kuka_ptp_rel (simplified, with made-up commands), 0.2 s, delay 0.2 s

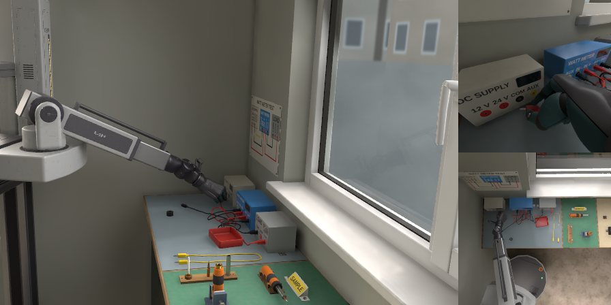R joints -38 64 128 -51 -21 119, 634 427 27, 26 61 -75, 91 -41 -2, 0, tips 16 37 122, 16 61 122, 6 33 75, -8 29 68, -17 31 60. Torso joints 690. Base. Camera 857 -1565 678, -10 97 -22, 99 11 4

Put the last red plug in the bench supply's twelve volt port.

PTP_REL {A1 -2.20, A2 2.42, A3 -0.2, A4 6.20, A5 -10.17, A6 5.42}
SET_thumb({thumb_x 0.1, thumb_y 2.2, thumb_z -1.1})
SET_index({index_x 0.1, index_y -3.5, index_z -1.1})
SET_middle({middle_x 1.0, middle_y 0.2, middle_z -0.6})
SET_ring({ring_x 0.2, ring_y -0.2, ring_z -1.3})
SET_little({little_x 0.3, little_y -0.1, little_z -1.0})
